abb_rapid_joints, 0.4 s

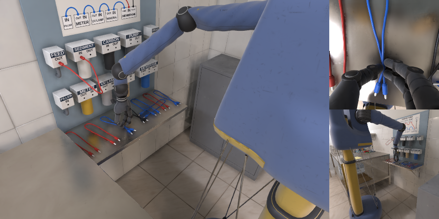R joints 81 0 -126 68 -53 4 -118, 790 110 783, 0 1 -100, 18 -98 -1, 0, tips 0 -13 177, 15 9 179, -15 9 179. Torso joints 895. Base. Camera -124 678 1644, 58 -58 -57, -69 -73 4
MoveAbsJ [81.1,-0.4,-125.6,67.9,-53.3,3.7,-117.8], vmax, fine, tool0;
g_MoveTo 0.0;
Set_thumb [0.0,-13.0,177.2];
Set_index [15.2,8.8,178.8];
Set_middle [-15.2,9.2,178.6];
Set_torso [895.2];
Set_base [0.0,0.0,0.0];

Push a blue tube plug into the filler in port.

MoveAbsJ [80.8,-1.1,-125.5,67.4,-53.4,3.7,-117.6], vmax, fine, tool0;
Set_thumb [0.0,-2.7,173.1];
Set_index [15.2,0.6,175.5];
Set_middle [-15.2,2.2,175.3];
